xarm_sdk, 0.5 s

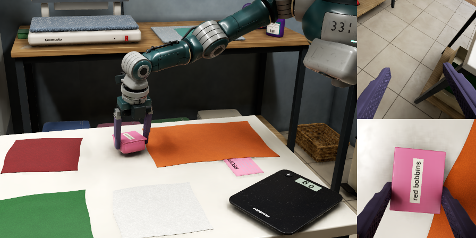R 368 -466 32, -9 -16 -98, -85 53 0, 70. L 312 336 98, 70 -33 -63, -18 -94 30, 80. Camera 1247 196 578, -79 -46 -40, -51 86 2
right.set_servo_cartesian([367.7, -466.3, 31.9, -179.8, -10.5, -121.8])
right.set_gripper_position(739)
left.set_servo_cartesian([311.6, 335.8, 97.9, 154.4, -45.9, 8.3])
left.set_gripper_position(850)

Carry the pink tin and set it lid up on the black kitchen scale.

right.set_servo_cartesian([366.1, -475.2, 51.0, -179.9, 14.1, -138.7])
right.set_gripper_position(673)
left.set_servo_cartesian([311.4, 335.7, 97.6, 154.5, -45.8, 8.2])
